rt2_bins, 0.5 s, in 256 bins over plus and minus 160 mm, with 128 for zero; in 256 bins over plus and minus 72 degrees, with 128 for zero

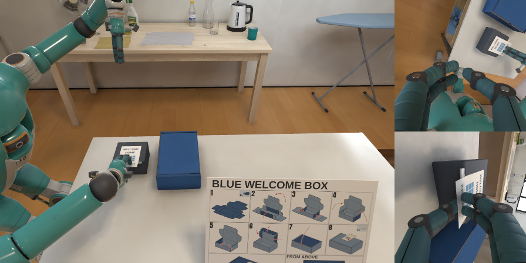R 523 -77 82, 0 83 -56, -1 56 83, 0, tips 0 -6 144, 12 8 146, -12 8 146. L 473 268 330, -3 -31 -95, 35 -89 28, 5, tips 0 12 145, 12 -10 146, -12 -11 146. Base. Camera 752 -668 734, 3 77 -64, 100 -3 1

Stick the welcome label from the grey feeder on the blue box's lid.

0 128 136 155 128 128 128 254 128 128 128 128 128 128 128 128 128 128 128 128 128 128 128 243 128 128 128 128 128 128 128 128 128 128 128 128
